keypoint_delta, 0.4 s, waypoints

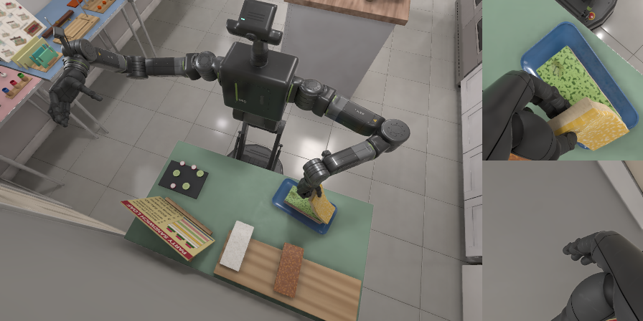R -476 519 410, 66 18 -73, -73 -5 -68, 96, tips 15 -12 123, 21 106 124, 4 106 125, -13 107 122, -28 104 102. L 296 945 277, 57 73 -37, 61 -68 -40, 11, tips 15 -33 124, 24 -59 126, 6 -58 126, -10 -41 65, -21 -39 59. Base. Camera 1993, -2 91 42, 100 2 0

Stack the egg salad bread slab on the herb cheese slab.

R500500500 L446568535512478491522476485t500499500i500501500m500501499r500500500l500500500 B500500500
